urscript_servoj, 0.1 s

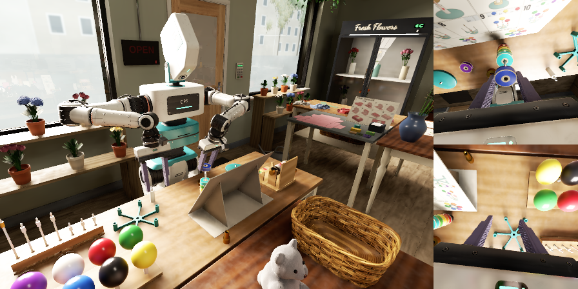R joints 110 70 -108 117 -91 82 -129, 433 -331 218, 15 -2 -99, -10 -100 0, 68. L joints 93 0 -96 70 114 -93 69, 392 -51 197, -35 1 -94, -1 -100 0, 54. Torso joints 403. Base. Camera 1174 -702 733, -68 63 -38, 67 74 3
servoj([1.9143, 1.2217, -1.8795, 2.0337, -1.5831, 1.4371, -2.2429]) # right
rq_move(120) # right
servoj([1.6246, 0.0018, -1.6767, 1.2235, 1.9903, -1.6215, 1.2045]) # left
rq_move(148) # left
set_torso([0.403])
set_base([0.000, 0.000, 0.0000])

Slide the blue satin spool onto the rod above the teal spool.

servoj([1.9140, 1.2231, -1.8794, 2.0333, -1.5823, 1.4361, -2.2446]) # right
servoj([1.6209, -0.0027, -1.6767, 1.2111, 1.9820, -1.6147, 1.1988]) # left
rq_move(160) # left
set_base([0.000, 0.000, 0.0001])
